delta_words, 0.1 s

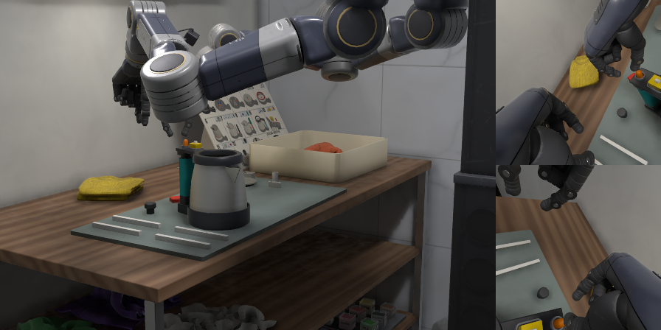R -165 252 1665, 0 100 0, -100 0 -3, 8, tips 15 31 124, 16 63 126, 6 43 74, -10 40 66, -22 39 60. L -227 204 1536, 0 100 -1, 41 -1 -91, 13, tips 15 -27 125, 15 -67 126, 6 -43 74, -10 -41 65, -22 -39 60. Base. Camera 456, 0 20 98, 100 1 0

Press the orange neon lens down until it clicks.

R down 8 close 1t500500500i499499500m500500500r500500500l500500500 L right 0 open 1t501500499i500500500m500500500r500500500l500500500 B500500500
